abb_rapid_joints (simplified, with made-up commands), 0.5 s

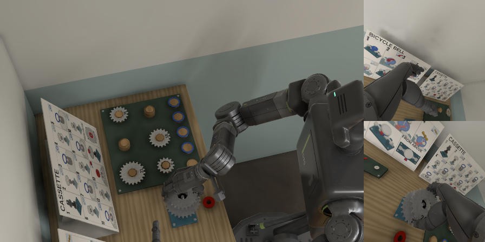R joints 47 11 -54 115 20 -110 54, 420 -16 143, -5 -2 -100, 99 13 -5, 93, tips 15 5 125, 21 114 118, 4 113 122, -13 111 120, -28 107 101. L joints 54 36 -5 103 60 -90 95, 554 218 415, 34 -88 -34, -80 -46 39, 96, tips 15 12 123, 21 -106 124, 4 -106 125, -13 -107 122, -28 -104 102. Torso joints 367. Base. Camera 468 662 1703, -2 -52 -85, -100 2 1
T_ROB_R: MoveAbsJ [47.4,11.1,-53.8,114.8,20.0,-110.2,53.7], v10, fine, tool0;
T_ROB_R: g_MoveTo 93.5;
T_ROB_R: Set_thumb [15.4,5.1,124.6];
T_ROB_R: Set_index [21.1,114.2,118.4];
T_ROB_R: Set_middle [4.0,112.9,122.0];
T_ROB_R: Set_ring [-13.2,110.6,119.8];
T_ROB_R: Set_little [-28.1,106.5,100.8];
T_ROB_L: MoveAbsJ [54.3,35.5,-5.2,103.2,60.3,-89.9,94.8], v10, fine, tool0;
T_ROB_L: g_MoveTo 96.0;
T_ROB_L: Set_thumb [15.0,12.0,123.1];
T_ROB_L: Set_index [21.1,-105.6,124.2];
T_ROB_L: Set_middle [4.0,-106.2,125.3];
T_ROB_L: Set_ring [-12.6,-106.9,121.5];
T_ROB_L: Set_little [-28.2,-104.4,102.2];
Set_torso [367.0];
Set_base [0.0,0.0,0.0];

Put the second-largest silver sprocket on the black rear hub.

T_ROB_R: MoveAbsJ [46.4,11.6,-55.0,114.4,19.5,-108.1,54.6], v30, fine, tool0;
T_ROB_R: g_MoveTo 78.2;
T_ROB_R: Set_thumb [14.8,20.1,124.2];
T_ROB_R: Set_index [19.1,110.2,120.4];
T_ROB_R: Set_middle [5.0,106.9,123.0];
T_ROB_R: Set_ring [-11.2,107.6,120.8];
T_ROB_R: Set_little [-28.1,107.0,100.3];
T_ROB_L: MoveAbsJ [54.1,35.5,-5.2,103.3,60.4,-89.8,94.8], v10, fine, tool0;
Set_base [-0.1,0.2,0.0];
